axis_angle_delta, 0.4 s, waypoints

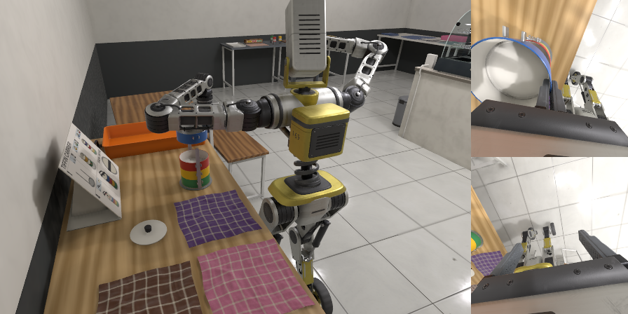R 347 -206 372, 0 0 -100, 0 -100 0, 110. L 293 305 249, 0 0 -100, 1 -100 0, 4. Base. Camera -862 620 760, 82 -32 -48, -37 -93 0

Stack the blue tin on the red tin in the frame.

right position: 0.0 0.0 0.0
left position: -0.1 0.0 -3.4; rotation: 0.91 0.39 -0.16 0.1; gripper: 0.0
base: 0.0 0.0 0.0
